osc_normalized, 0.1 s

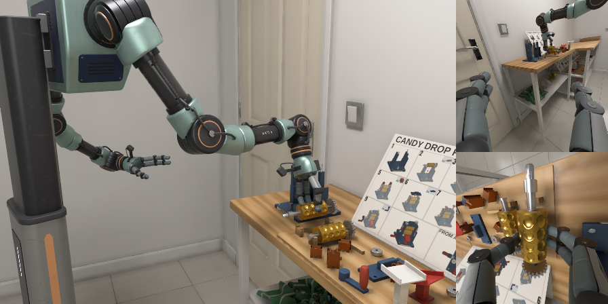R 511 -439 927, -11 -41 -91, 35 84 -42, 37, tips 0 -25 144, 12 29 147, -12 29 147. L 374 224 931, 44 -90 -2, -88 -43 -19, 126, tips 0 75 145, 12 -74 147, -12 -74 147. Base. Camera -317 -1098 1339, 60 76 -23, 78 -62 -2

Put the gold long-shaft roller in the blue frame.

[-0.007, 0.049, 0.043, 0.042, -0.082, -0.095, 0.66, 0.000, 0.000, 0.000, 0.000, 0.000, 0.000, 0.000, 0.000, 0.000, 0.000, 0.000, 0.000, 0.000, 0.000, 0.000, -1.00, 0.000, 0.000, 0.000, 0.000, 0.000, 0.000, 0.000, 0.000, 0.000, 0.000, 0.000, 0.000]
